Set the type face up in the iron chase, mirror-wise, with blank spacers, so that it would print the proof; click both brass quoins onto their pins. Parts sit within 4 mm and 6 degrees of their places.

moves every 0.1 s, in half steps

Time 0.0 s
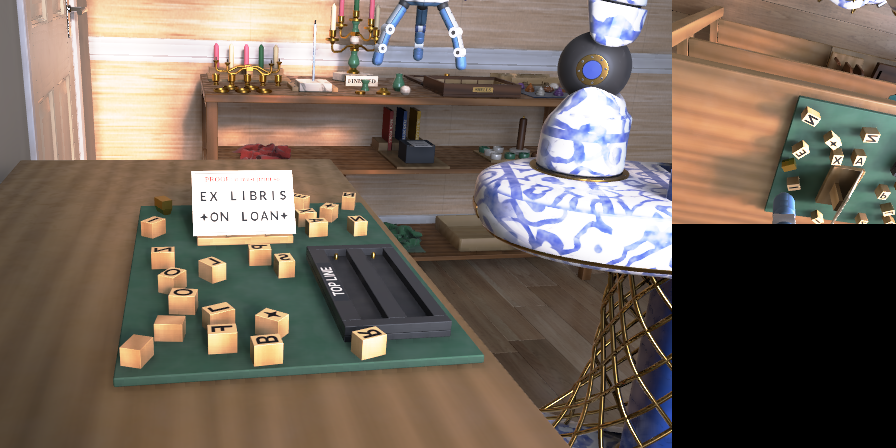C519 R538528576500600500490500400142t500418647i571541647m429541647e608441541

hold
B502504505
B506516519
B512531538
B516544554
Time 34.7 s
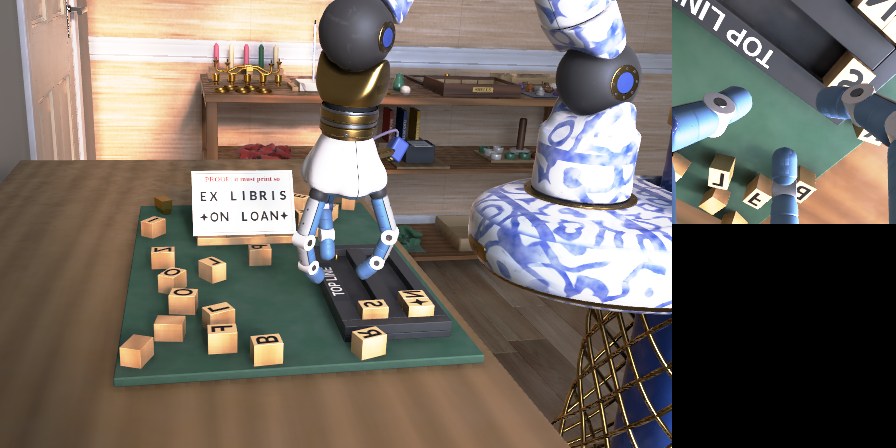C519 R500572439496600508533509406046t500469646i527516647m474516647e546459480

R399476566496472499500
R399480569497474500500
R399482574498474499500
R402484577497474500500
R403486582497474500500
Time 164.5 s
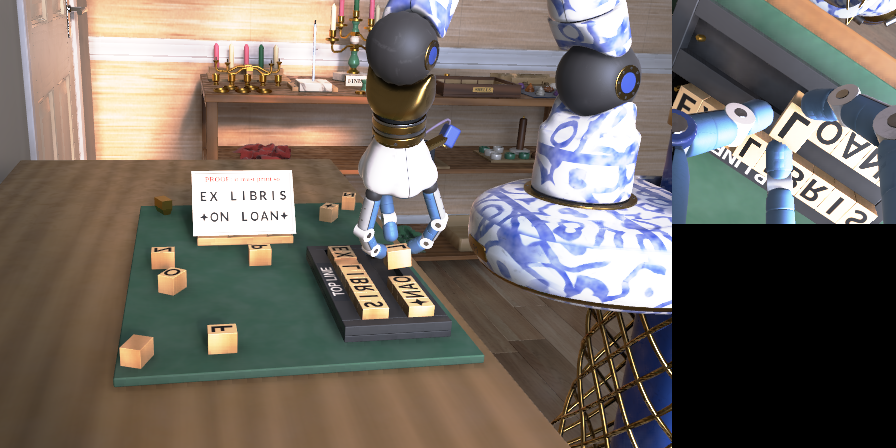C519 R521574459506595531523529407025t500484643i521508645m480508645e555454480

R500500500500500500500
hold
hold
hold
hold
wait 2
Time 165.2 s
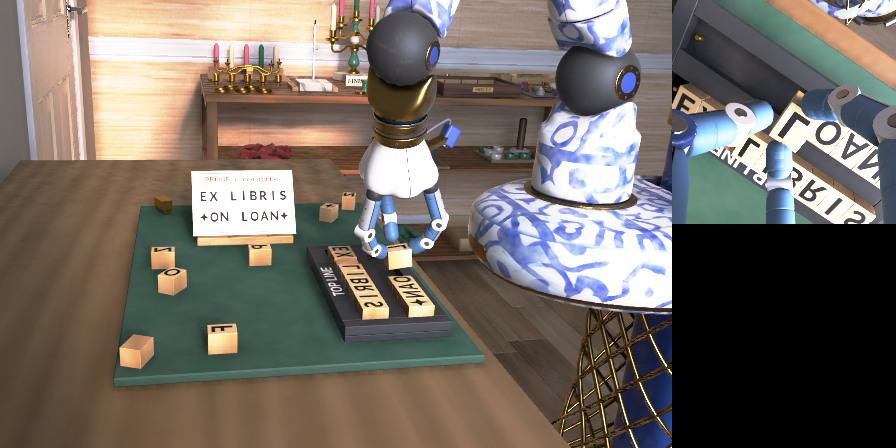C519 R521574459506595531523529407025t500484643i521508645m480508645e555454480

R501512498497500500500
R501524496494500500500
R501526498
R500518500499500502500
R500510500498500509500
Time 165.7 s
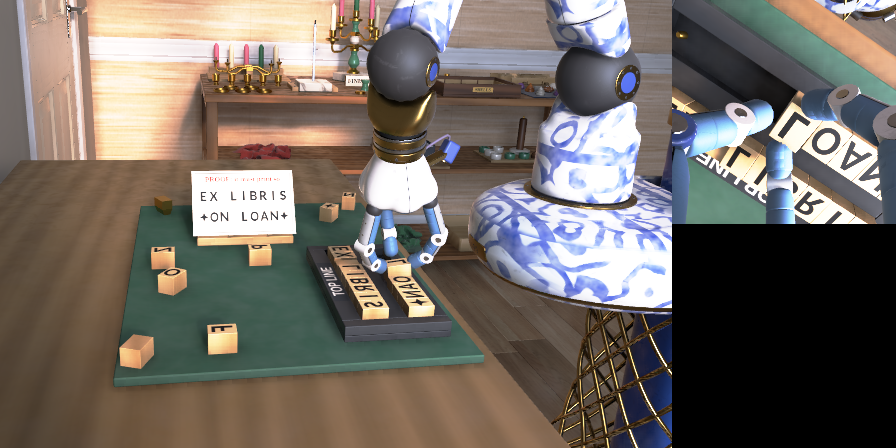C519 R521579459505596529522527406025t500484643i521508645m480508645e553455479

R498504499497500513500
R502502501497500516500
R504502501497500516500
R506504500
R504506498499500504500
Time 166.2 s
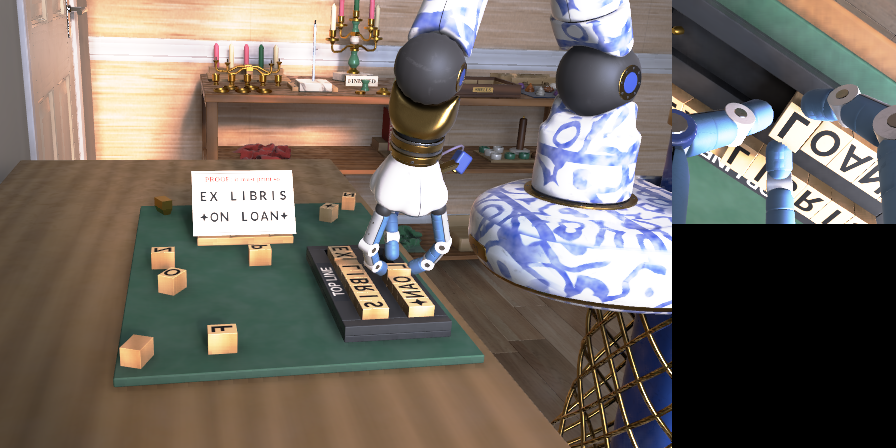C519 R522580458494596526519527406025t500484643i521508645m480508645e557453478

R503508497
R501508496
R501506496
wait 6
Rm509499497
Rt500499501i493500498m507500498
Rt500494502i498503500m502503500
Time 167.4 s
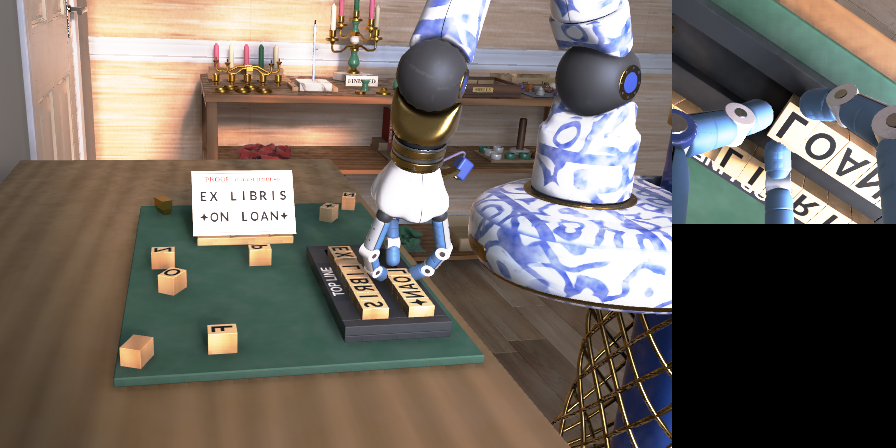C519 R522581458494596526519527406024t500483644i521508645m479507645e556454477

Rt500489502i503505501m497506501
Rt500489502i504506501m495506501
Ri504506501m496507501
Rm498504501
R500496500i501501501
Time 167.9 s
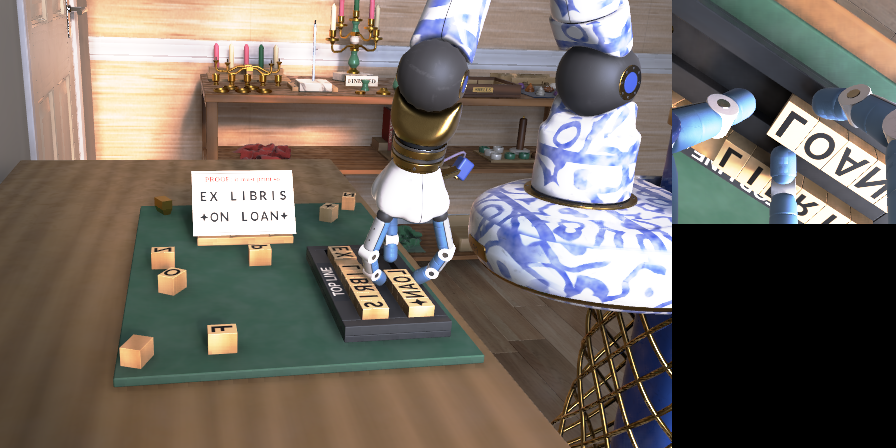C519 R522581458494596526519527406041t500471646i525515646m476514646e556454477

R500492500
R500482500
R500468500t500499500m499500500
R482466490500492500500t500498500i501501500m498500500
R455476472498482499500
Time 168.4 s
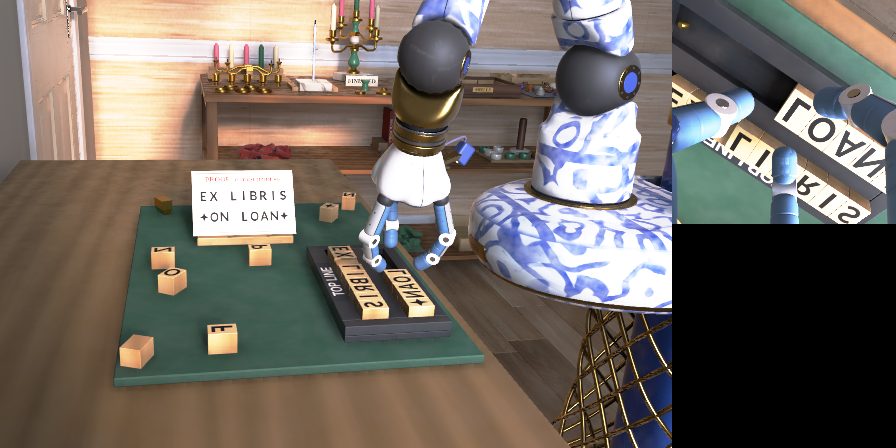C519 R521576457493596526521527406043t500470646i526515647m474515647e559452479

R429486454497470497500
R411490441497460497500
R403490435496454499500
R401492434496450499500
R400494435496448499500
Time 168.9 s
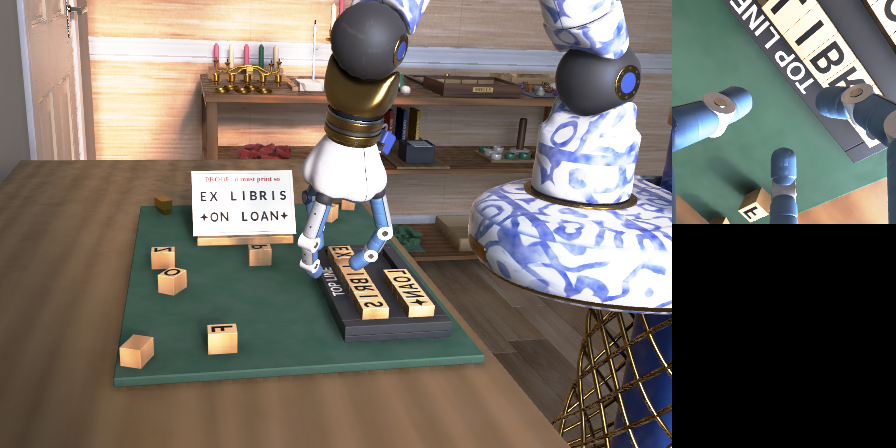C519 R498573442488597520553524419046t500469646i527515647m473515647e547460476

R400498435496448499500
R397500433496446499500
R399502434496448499500
R397502435496448499500
R399504437496450499500
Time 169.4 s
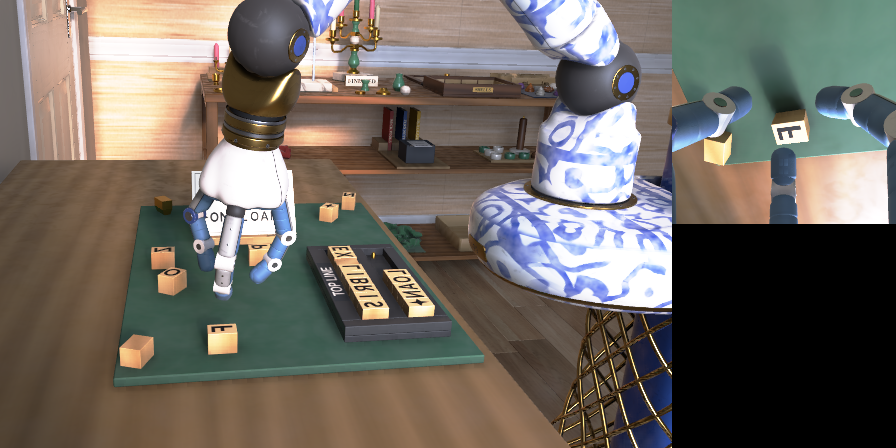C519 R472572425484598511585520451046t500469646i527515647m473515647e532476472

R405508439496454499500
R414510444496460499500
R432510457497470500500
R452510470499480502500
R473508482499490502500
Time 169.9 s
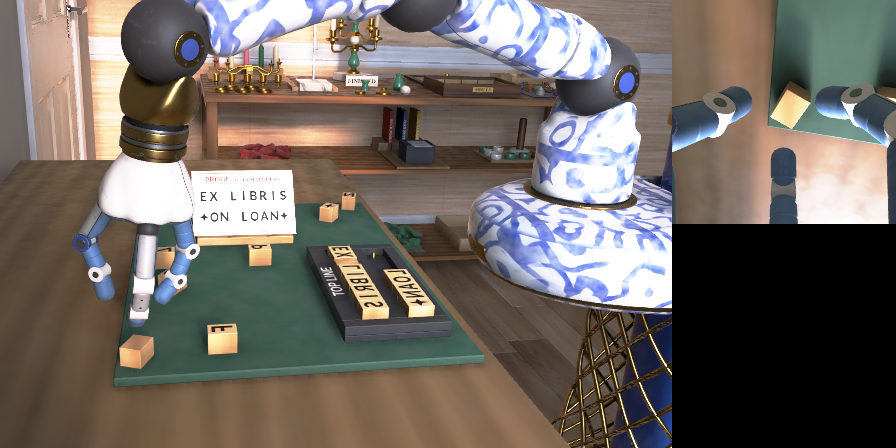C519 R452575413484599504596517479046t500469646i527515647m473515647e523501463

hold
hold
hold
R501516498
R503532497500502503500
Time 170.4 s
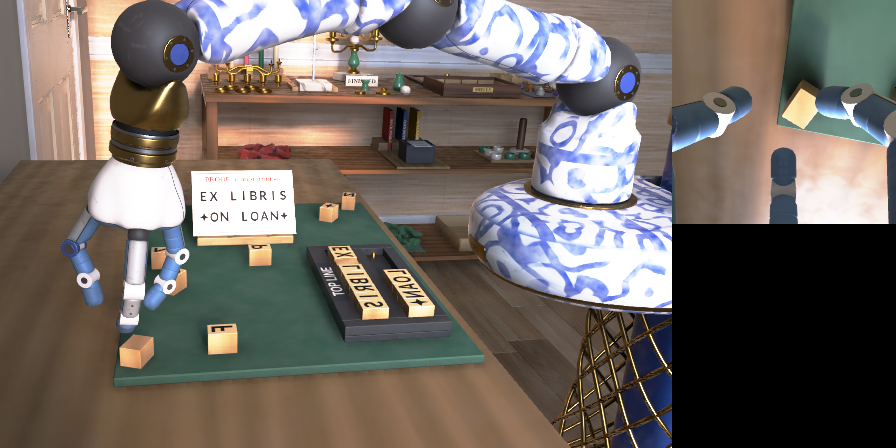C519 R451576411483599504597517481046t500469646i527515647m473515647e522504462

R503538497
R501534498t500502500i497498500m503499500
R500522500t500508500i492495500m508496500
R500512500t500511500i490494500m511494500
Rt500510500i495497499m505497499
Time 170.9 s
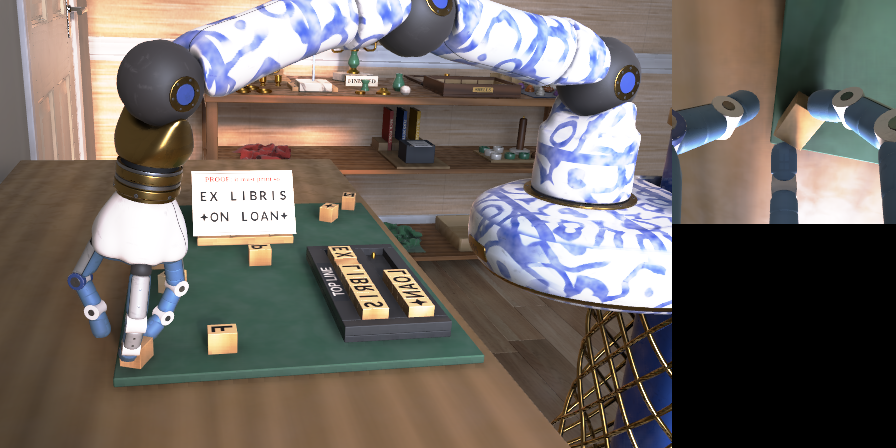C519 R451583411482598504596518480033t500476646i521512647m479512647e522506462

Rt500505500i499500499m500500499
Rt500500499i494498498m505498498
Rt500502498i490495496m510495496
Rt500505497i486493495m514493495
R499498502t500506497i486494494m514494494
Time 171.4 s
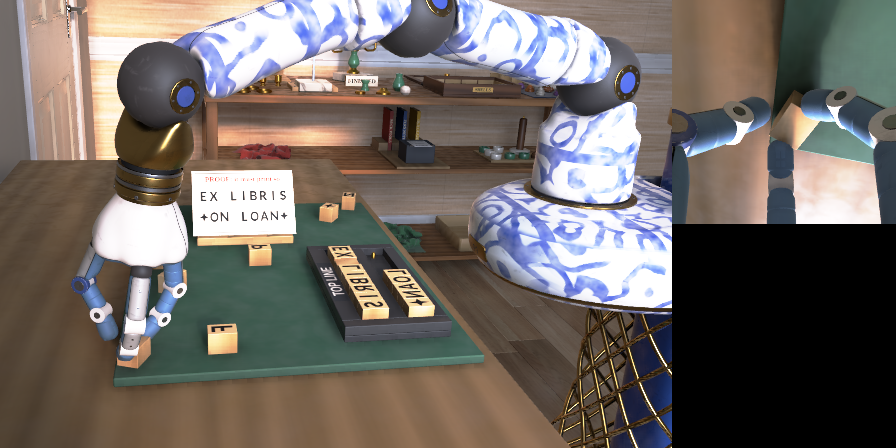C519 R451584411482598504596518480025t500483644i520508646m479508646e522506462

R500488500t500504499
R500476500m514497495
R500462500
R500452500
R500466500
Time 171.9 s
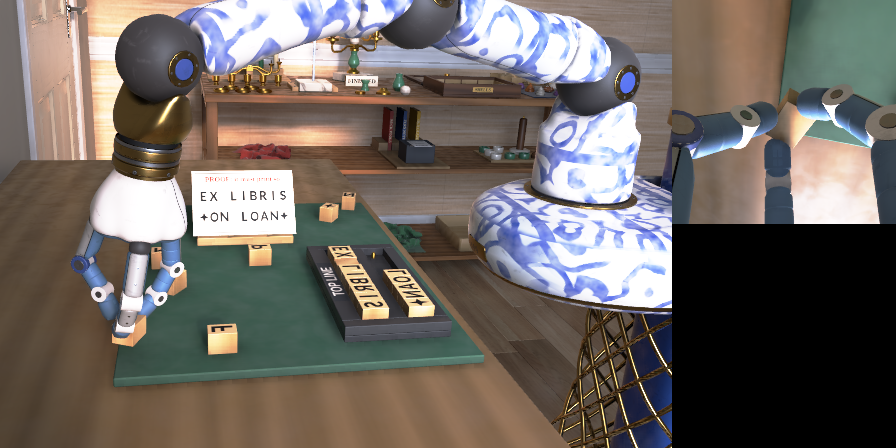C519 R451577411482598504596518480021t500487643i520506646m479507646e523503462

R502486501
hold
hold
hold
R518496513501506498500
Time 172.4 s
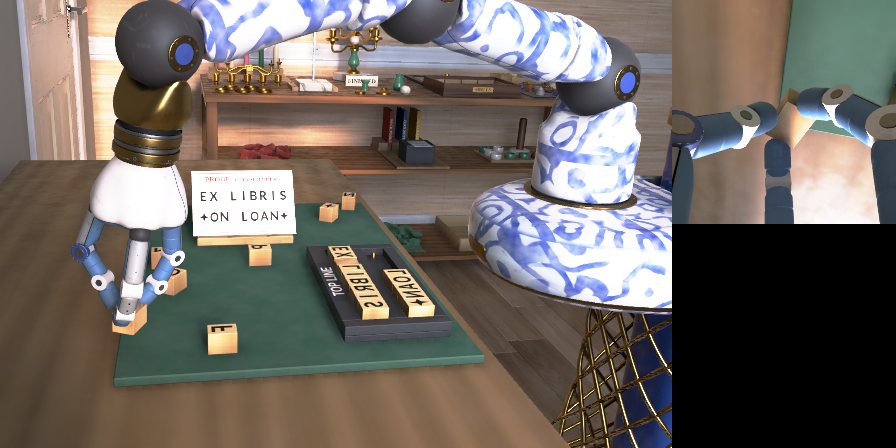C519 R452575411482598504596518480021t500487643i520506646m480507646e523502462

R539490528501516498500
R565486548501528498500
R581488562503538497500
R595490574505546494500
R601490579505552494500
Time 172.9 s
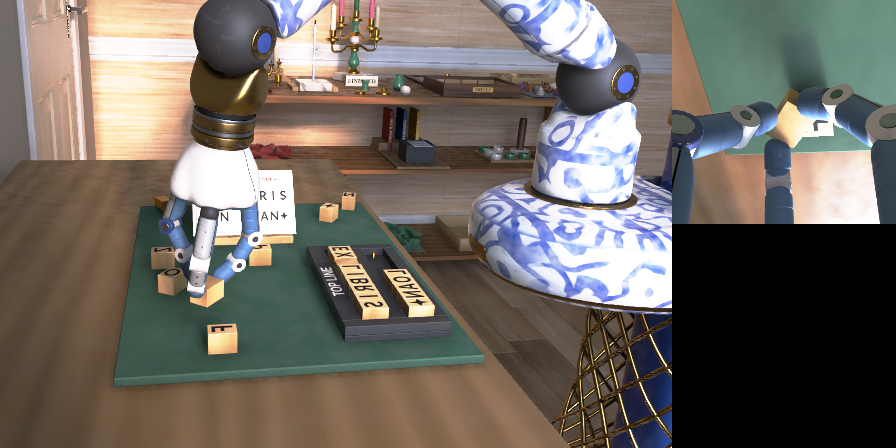C519 R471572426486598511586517451021t500487643i520506646m480507646e529479472

R604494579505554494500
R604496582507556492500
R605498583505556491500
R604500582503556490500
R604502582502554491500
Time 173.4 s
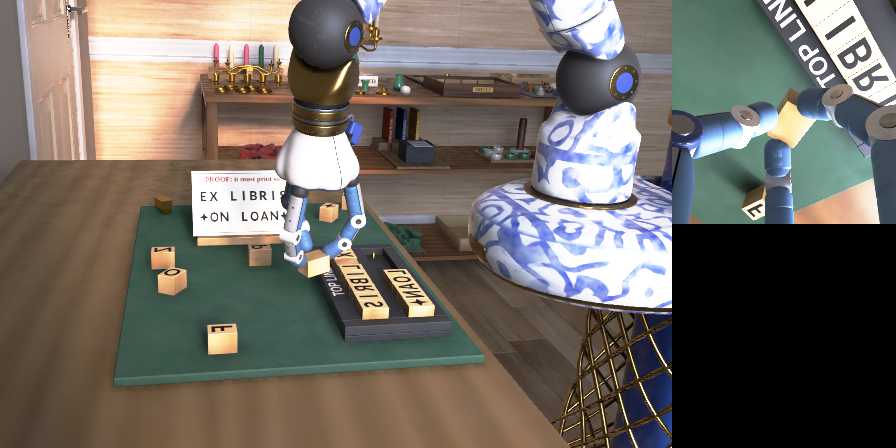C519 R498572447498599517553515417021t500487643i520506646m480507646e543461481

R599506578504552493500
R593508572504548493500
R580508564502540491500
R559508548501528493500
R538506530501516496500
